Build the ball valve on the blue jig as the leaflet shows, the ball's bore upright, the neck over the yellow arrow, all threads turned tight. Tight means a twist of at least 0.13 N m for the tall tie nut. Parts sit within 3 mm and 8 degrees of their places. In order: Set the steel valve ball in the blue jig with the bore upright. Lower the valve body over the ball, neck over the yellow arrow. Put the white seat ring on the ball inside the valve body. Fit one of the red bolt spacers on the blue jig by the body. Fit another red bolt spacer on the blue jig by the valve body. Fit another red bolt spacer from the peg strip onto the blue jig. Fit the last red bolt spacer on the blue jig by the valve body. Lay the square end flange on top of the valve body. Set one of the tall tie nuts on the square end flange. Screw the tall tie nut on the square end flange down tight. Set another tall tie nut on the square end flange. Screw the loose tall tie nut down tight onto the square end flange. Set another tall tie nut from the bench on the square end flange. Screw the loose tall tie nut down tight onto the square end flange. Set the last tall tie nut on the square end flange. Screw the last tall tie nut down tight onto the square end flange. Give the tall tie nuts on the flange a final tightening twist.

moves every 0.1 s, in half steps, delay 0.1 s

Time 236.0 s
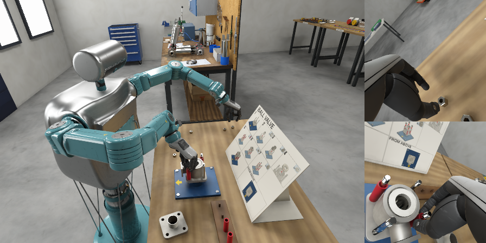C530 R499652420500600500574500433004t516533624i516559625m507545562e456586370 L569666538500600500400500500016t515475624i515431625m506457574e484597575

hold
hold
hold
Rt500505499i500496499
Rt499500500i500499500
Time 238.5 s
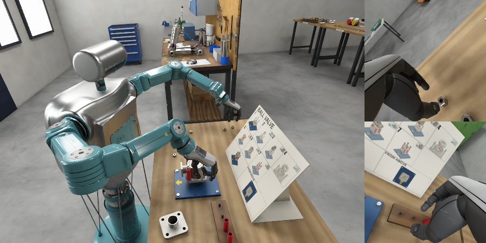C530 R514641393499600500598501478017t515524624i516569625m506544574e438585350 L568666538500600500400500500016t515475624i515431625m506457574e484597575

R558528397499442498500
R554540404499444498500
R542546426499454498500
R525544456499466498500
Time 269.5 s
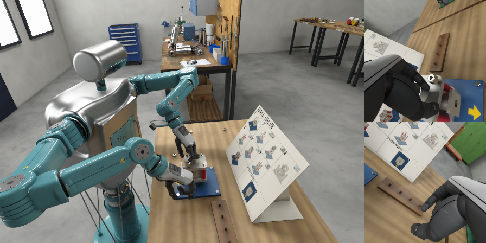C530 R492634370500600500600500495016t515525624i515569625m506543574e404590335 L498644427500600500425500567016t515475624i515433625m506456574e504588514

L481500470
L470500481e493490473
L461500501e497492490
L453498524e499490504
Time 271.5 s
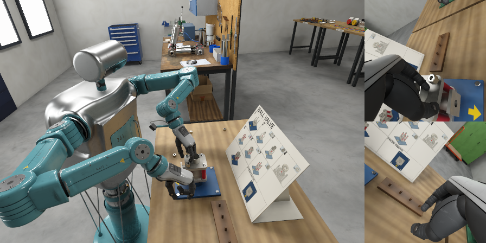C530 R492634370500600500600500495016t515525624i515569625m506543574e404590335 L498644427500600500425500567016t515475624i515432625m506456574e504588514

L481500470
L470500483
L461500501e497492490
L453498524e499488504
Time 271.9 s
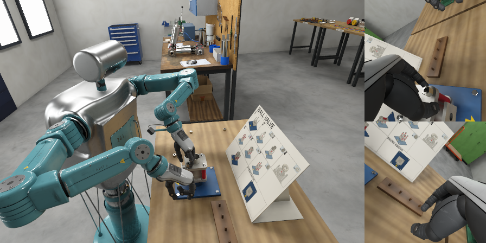C530 R493634370500600500600500495016t515525624i515569625m506543574e404590335 L495644422500600500425500566020t515475624i514425626m506456574e503588507

L471498543i501509499e503488526
L513498554i500511499
L544500531
L551504488i499500500
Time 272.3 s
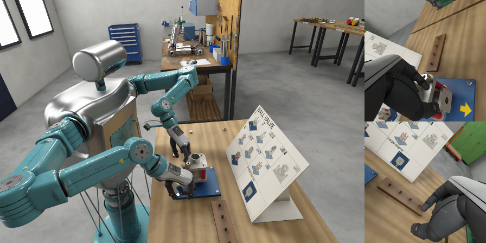C530 R492634370500600500600500495016t515525624i515569625m506543574e404590335 L493644430500600500425500567016t515475624i516432625m506456574e503587512

L531506462
L501502458i499497500
L481500470
L470500481
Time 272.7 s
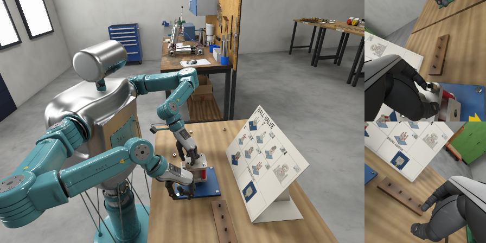C530 R492634370500600500600500495016t515525624i515569625m506543574e404590335 L497644423500600501425499566017t515475624i514430625m506456574e503588510

L461500501i501503500
L453498524i502506500
L472496543i502510499e504486528
L515498554i500511498
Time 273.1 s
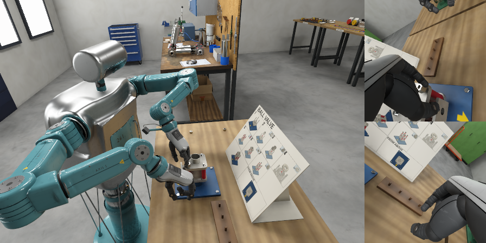C530 R492634370500600500600500495016t515525624i515569625m506543574e404590335 L489644424500600500426500567019t515475624i516427626m506456574e503588507

L542500532i499503499
L549506489i499499500
L533504462
L503502458
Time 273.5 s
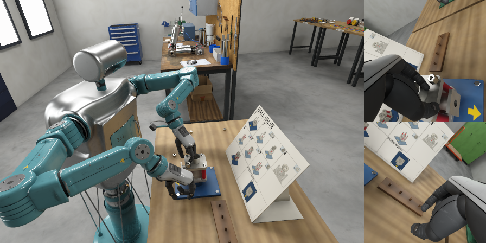C530 R492634370500600500600500495016t515525624i515569625m506543574e404590335 L498645427500600500425500567016t515475624i515432625m506456574e504588514

L481500470i500499500
L469500484
L461500502
L453498525i501506500e499490504
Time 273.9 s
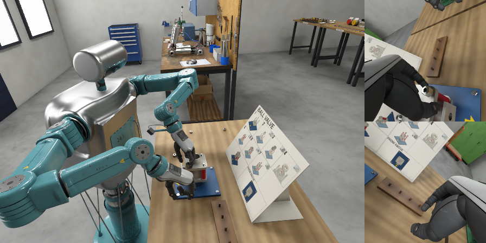C530 R493634370500600500600500495016t515525624i515569625m506543574e404590335 L495644422500600500425500566020t515475624i514425626m506456574e503588507

L471498543i501510499e503486526
L515498554i500512499
L543500529i500503499
L551504488i499499500
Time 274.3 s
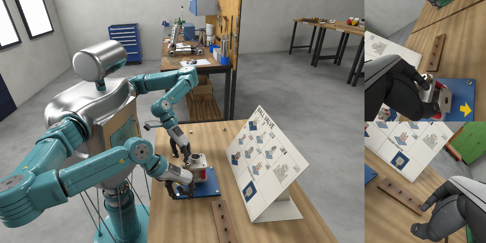C530 R492634370500600500600500495016t515525624i515569625m506543574e404590335 L493644430500600500425500567016t515475624i516433625m506456574e503587512

L531506462
L501502460
L481500470i500499500
L470500481
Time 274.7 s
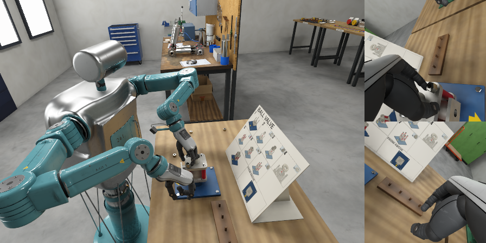C530 R492634370500600500600500495016t515525624i515569625m506543574e404590335 L497645423500600501425499566017t515475624i514430625m506456574e503588510

L461500501
L453498524
L471498543i501510499e503486526
L513498554i500512499e508492550
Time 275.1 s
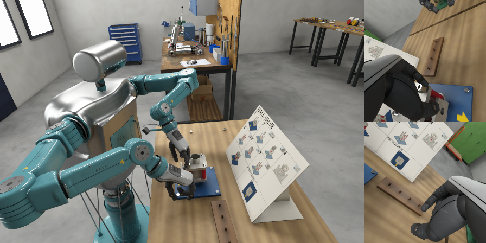C530 R492634370500600500600500495016t515525624i515569625m506543574e404590335 L489645424500600500426500567019t515475624i516426626m506456574e503588507

L545498529i500504499e508502545
L558504484i500499500e502506506
L543504455
L513502449
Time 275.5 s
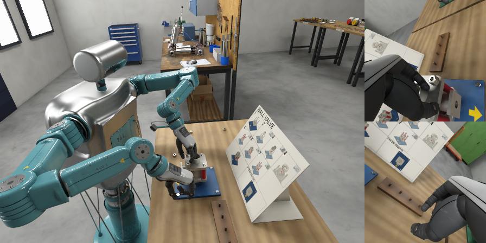C530 R493634370500600500600500495016t515525624i515569625m506543574e404590335 L499645426500600500425500567016t515475624i516432625m506456574e504588513

L496500462
L495500483
hold
L498500501
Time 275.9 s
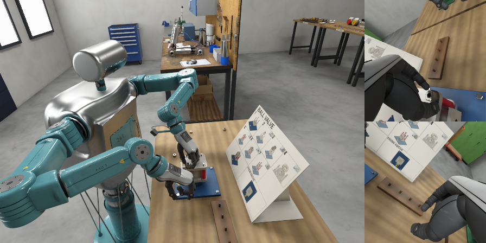C530 R492634370500600500600500495016t515525624i515569625m506543574e404590335 L499645420500600500425499567017t515475624i515431625m506456574e503588507

hold
L499500504
L502500522
L502500537
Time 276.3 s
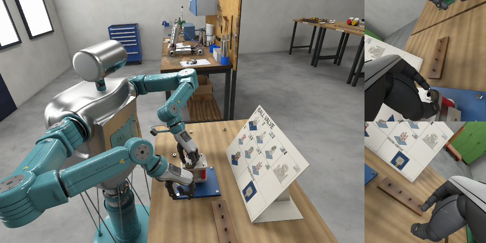C530 R492634370500600500600500495016t515525624i515569625m506543574e404590335 L498645421500600500425500567017t515475624i515431625m506456574e503588507

L492500517
L480500487
L473502476
L465502487
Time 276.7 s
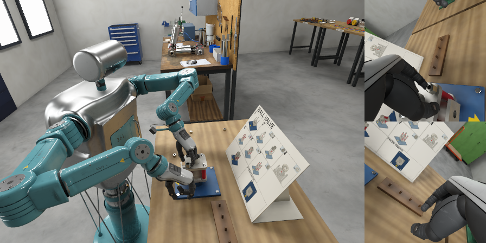C530 R493634370500600500600500495016t515525624i515569625m506543574e404590335 L497645423500600500425500566018t515475624i515428626m506456574e503589509

L458500514
L458498535i501507499e502488516
L493498550i500511499
L533498545i499507499
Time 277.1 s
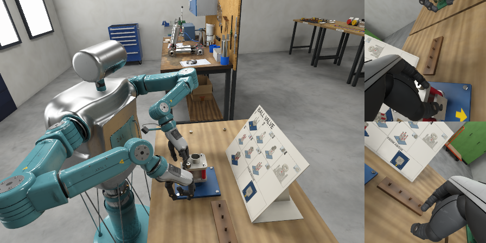C530 R492634370500600500600500495016t515525624i515569625m506543574e404590335 L489645424500600500426500567018t515475624i516428626m506456574e503588508

L554500506i499501500
L553504467i500498500
L527502449
L503500451
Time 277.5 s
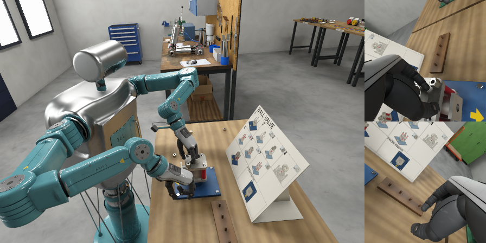C530 R492634370500600500600500495016t515525624i515569625m506543574e404590335 L499645425500600500425499567016t515475624i515432625m506456574e504589513

L494500471
hold
hold
hold
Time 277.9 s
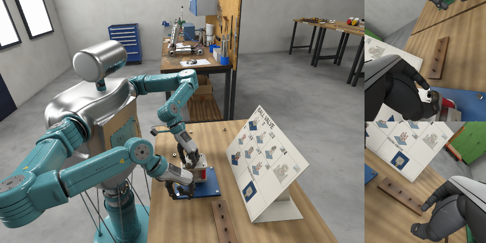C530 R492634370500600500600500495016t515525624i515569625m506543574e404590335 L499645420500600500425500567017t515475624i516431625m506456574e503589507

hold
L500500500500460500500e488486466
L500500500500428500500t500498500i499501500
L498498499499444498500t500496500i499504500
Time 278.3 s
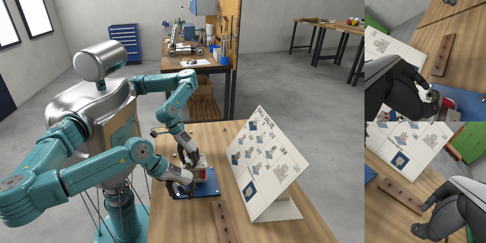C530 R493634370500600500600500495016t515525624i515569625m506543574e404590335 L499645420499600500415499552017t515475624i515431625m506456574e502588504

L498500499500478500500i500504500
Lt500496500i500504500
L500500500500500500500t500497500i500504500
Lt500497500i500504500
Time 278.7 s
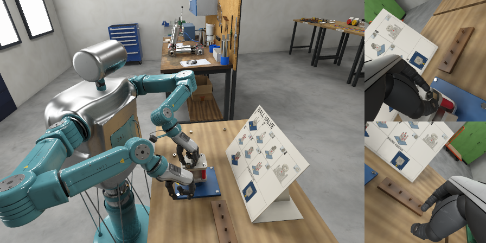C530 R492634370500600500600500495016t515525624i515569625m506543574e404590335 L499645420499600500407500536010t515471624i515435625m506456574e500588498

L500500500t500501500i500501500
Lt500492498i501508498m500500499
Lt502482494i503518494m500500497
Lt503473490i505526489
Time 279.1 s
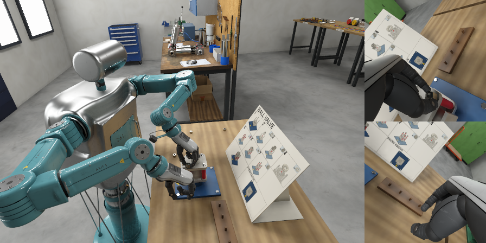C530 R492634370500600500600500495016t515525624i515569625m506543574e404590335 L499645420500600500407500536005t515468624i516440625m506456573e500588498

L500498500500506500500t502476491i504522490m500500497
L500498500500538500500i504521491m500500497
L499500498500574500500t502479492i503519492m500500497
L500500500500592500500t504482493i500517493m500500497e520510571
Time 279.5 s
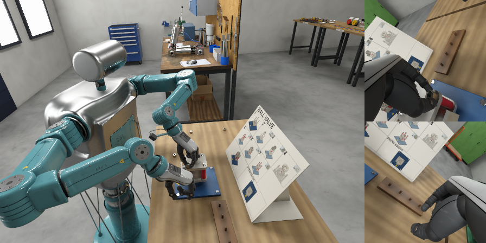C530 R492634370500600500600500495016t515525624i515569625m506543574e404590335 L499645420500600500415500553003t513466624i519441625m506456569e501588501

L500500500500596500500t505484495i499514495m500500497
L500500500500594500500t504486496i500513496m500500497
L500498500499592502500t503488496i501511496m500500497
L502500499499590502500t502491497i502509497m500500497
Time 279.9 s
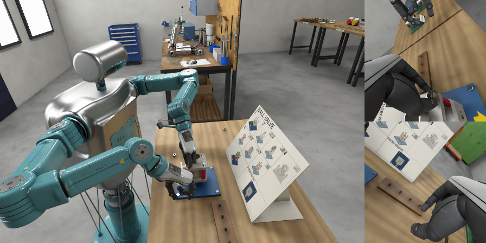C530 R492634370500600500600500495016t515525624i515569625m506543574e404590335 L498645420500600501468499595004t516467624i516440625m507456566e504591514

L502500499500588500500t501494498i501506498m500499498
L500498500499564498500
L498500501498530499500t499491498i501509497
Lt499489497i501510497
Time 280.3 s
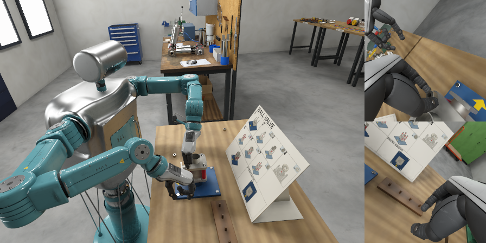C530 R492634370500600500600500495016t515525624i515569625m506543574e404590335 L499645420500600500519500598005t517467624i516440625m507455563e505597515

hold
Lt500489497i502511497
Lt500493498i501507498
Lt500498500i500502500
Lt500501500i500499500
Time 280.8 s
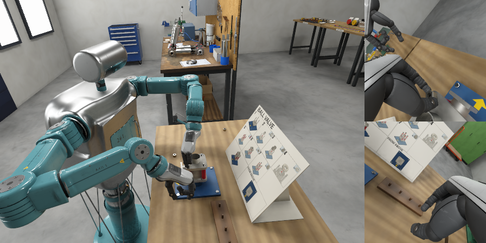C530 R492634370500600500600500495016t515525624i515569625m506543574e404590335 L498645420500600499520501598006t516468624i515439626m507455563e505598515

Lt500501500i500499500
L500500500t500502500i500498500
Lt500502500i500497500
Lt500505500i500495500m500500502
Lm500501506
Lt499504500i500497500m500501504
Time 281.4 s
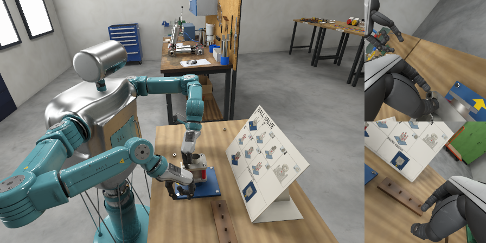C530 R492634370500600500600500495016t515525624i515569625m506543574e404590335 L498645420500600499520501598012t516472624i516434625m507455564e505598515

Lm500502505
Lm500501504
Lm500501504
L502494499t499501500
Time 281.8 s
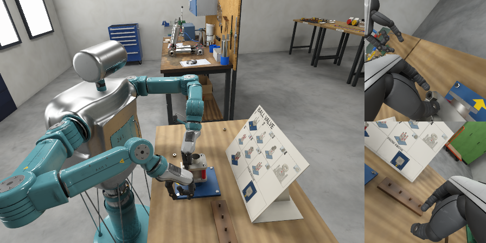C530 R492634370500600500600500495016t515525624i515569625m506543574e404590335 L498645420500600499520501598014t516474624i516432626m507457571e505598515

L502478499m500500502e499480496
L504462505502496499500t499502500i500499500
L510460522502486499500m500499502
L521468546501474502500
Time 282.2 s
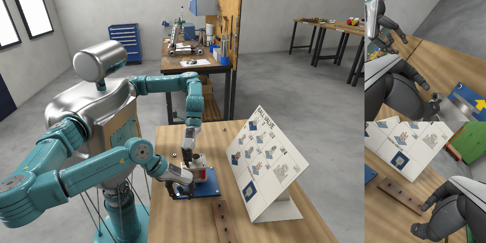C530 R492634370500600500600500495016t515525624i515569625m506543574e404590335 L499639421500600500518500598016t515475624i516432626m507457573e505595515

L538480579500458500500t499500500
L551492602500446500500t500499500
L556502613500442500500e484486614
L557508617500440500500e476490608
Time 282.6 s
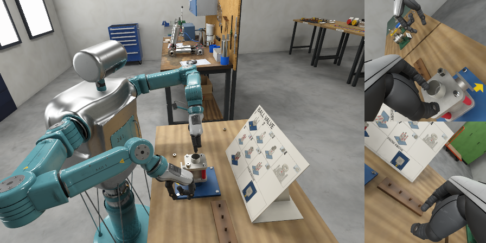C530 R492634370500600500600500495016t515525624i515569625m506543574e404590335 L508636438500600500486500599017t515475624i516431626m507457574e504590532

L557512617500440500500e470494600
L557514615501440502500
L557516615501438502500
L559520614502438499500
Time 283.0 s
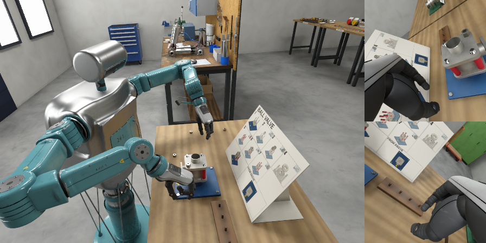C530 R492634370500600500600500495016t515525624i515569625m506543574e404590335 L520638463500600499444500583016t515475624i516431626m507457574e498589554

L559524614502440499500
L557524615502440499500e462512556
L557526615502440499500e462508550
L556528613502440499500
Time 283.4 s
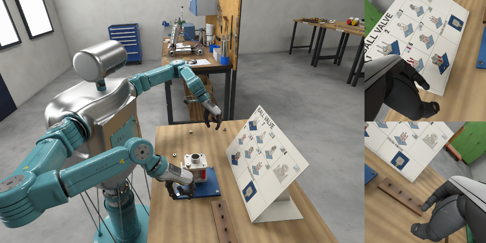C530 R492634370500600500600500495016t515525624i515569625m506543574e404590335 L532643488500600500414500551016t515475624i516431626m507457574e490593569

L556534613500438500500
L556538611500438500500
L555542609502440499500
L552548606502442499500
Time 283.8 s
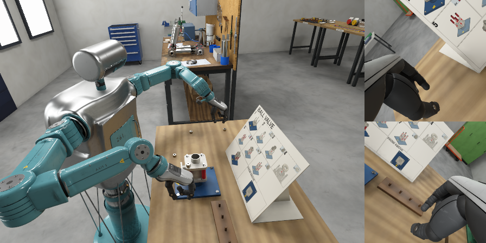C530 R492634370500600500600500495016t515525624i515569625m506543574e404590335 L543650509500600499401500513016t515475624i516431626m507457574e483596577

L548556597502444499500
L541558580502448499500e505510496
L527554551502460499500
L513540525500474500500
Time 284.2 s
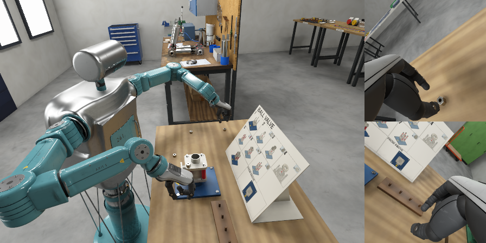C530 R492634370500600500600500495016t515525624i515569625m506543574e404590335 L554662531500600500405500469016t515475624i516431626m507456574e482600578

L504522507
hold
L500500500
hold
Lt500499500i499501500
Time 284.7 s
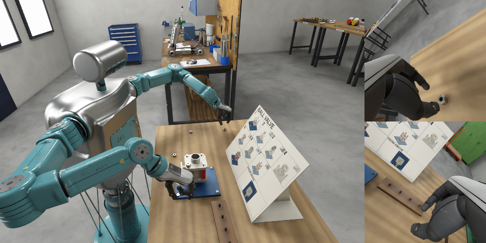C530 R492634370500600500600500495016t515525624i515569625m506543574e404590335 L555666533499600500408499461016t515475624i516431626m507456574e484601576

L501516498501500498500t500496500i500505500
L503536497t500496500
L503550497t500496500i500505500
L502548499i500504499
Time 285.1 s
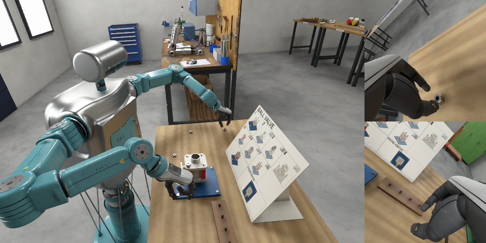C530 R492634370500600500600500495016t515525624i515569625m506543574e404590335 L555671532500600500408501461011t515471624i515435626m507456574e484602576

L500534500t500501500i500501500
L500514500t500500499i500502500
Lt500496499i500505499m500500499
Lt500497500i500501500m499500500
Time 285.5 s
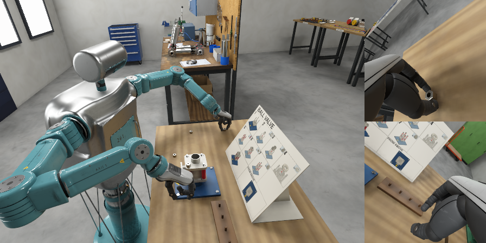C530 R492634370500600500600500495016t515525624i515569625m506543574e404590335 L555677532500600501408500461009t515471624i515437626m507456574e485605574

Lt500500501i500502500
Lt500499500i500503499
Lt500495499i501508498m500500498
Lt501491497i502509497m500500497
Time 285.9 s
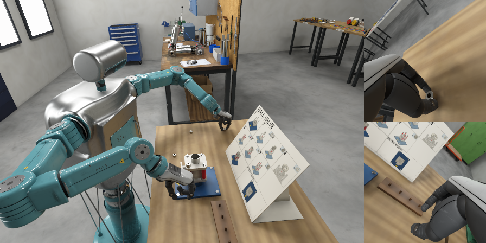C530 R492634370500600500600500495016t515525624i515569625m506543574e404590335 L555677532500600500408501461007t515470624i516440625m506457574e485605574

hold
Lt501490497i501509497m500500497
Lm500500497
Lm500500497
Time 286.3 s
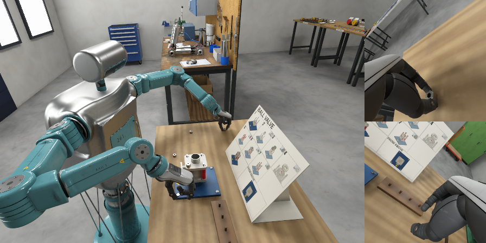C530 R492634370500600500600500495016t515525624i515569625m506543574e404590335 L555677532500600500408501461005t515469624i516441625m506456570e485605574

Lm500500497
L499494498
L497478490m500500497
L489460476500504500500
